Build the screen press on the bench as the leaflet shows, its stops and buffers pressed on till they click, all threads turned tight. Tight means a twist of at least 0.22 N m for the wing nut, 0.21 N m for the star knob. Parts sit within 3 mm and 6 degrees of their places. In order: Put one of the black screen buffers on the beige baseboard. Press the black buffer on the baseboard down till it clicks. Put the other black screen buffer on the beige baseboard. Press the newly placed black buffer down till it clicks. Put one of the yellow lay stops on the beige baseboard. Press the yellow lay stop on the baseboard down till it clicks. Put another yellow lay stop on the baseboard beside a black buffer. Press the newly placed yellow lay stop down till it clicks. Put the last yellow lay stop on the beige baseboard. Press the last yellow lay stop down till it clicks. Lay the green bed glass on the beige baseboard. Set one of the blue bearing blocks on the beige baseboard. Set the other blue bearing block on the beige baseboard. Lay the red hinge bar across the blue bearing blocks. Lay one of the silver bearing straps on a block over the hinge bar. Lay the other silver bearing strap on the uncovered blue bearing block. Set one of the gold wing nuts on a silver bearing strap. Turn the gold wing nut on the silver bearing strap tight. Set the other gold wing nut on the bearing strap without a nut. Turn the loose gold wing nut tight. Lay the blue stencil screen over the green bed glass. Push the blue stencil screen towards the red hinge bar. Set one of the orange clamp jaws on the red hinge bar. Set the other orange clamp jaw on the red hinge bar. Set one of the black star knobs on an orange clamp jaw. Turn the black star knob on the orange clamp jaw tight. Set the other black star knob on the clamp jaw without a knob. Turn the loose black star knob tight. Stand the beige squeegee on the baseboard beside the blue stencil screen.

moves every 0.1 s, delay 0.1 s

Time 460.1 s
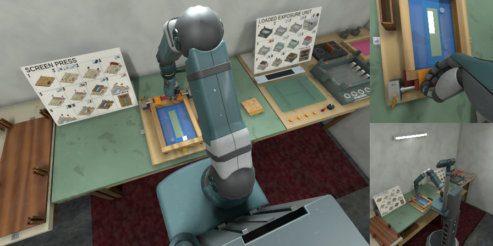C560 R489673398535580549454560435015t515535622i523564624m506566625e507554332

R496502508500557500500t501501500i500498500m500495499
R498502509500558500500t501498501i500499500m500496499
R500502510500559500500
R502502510500560500500
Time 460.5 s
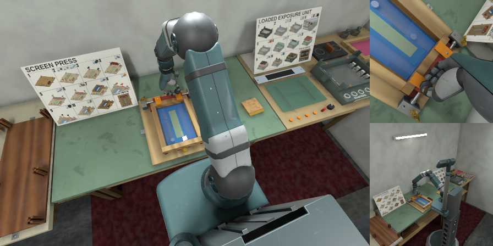C560 R488673399560580508421560490016t516534623i524564625m507565625e506559336

R504502509500560500500
R506502508501560500500t500502499i499498499m499496499
R508502507501561500500
R510501505500562500500t501502500
